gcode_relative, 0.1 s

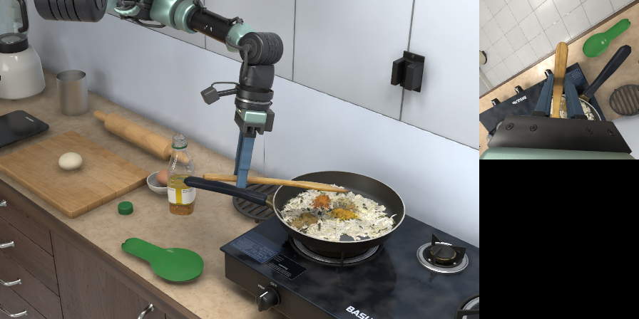R 324 32 288, -16 -21 -97, -19 97 -18, 20. Camera 316 -1147 994, 1 87 -49, 100 -1 0

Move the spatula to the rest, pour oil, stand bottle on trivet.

G91 G1 X-17.5 Y20.3 Z-0.3 A0.0 B0.0 C0.0 S0.0
